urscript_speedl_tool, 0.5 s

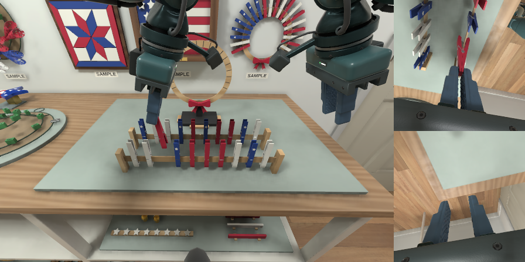R 265 155 270, 40 91 0, 1 -1 100, 28. L -87 168 276, -28 96 1, -1 0 -100, 6. Base. Camera 1186, 0 60 80, 100 0 0

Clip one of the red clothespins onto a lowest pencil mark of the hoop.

speedl(in_tool([0.045, -0.001, -0.021, 0.00, 0.00, 0.00]), a=5) # right
rq_move(191) # right
speedl(in_tool([-0.053, -0.087, -0.029, -0.01, 0.70, 0.00]), a=5) # left
rq_move(255) # left
set_base([0.000, 0.000, 0.000])
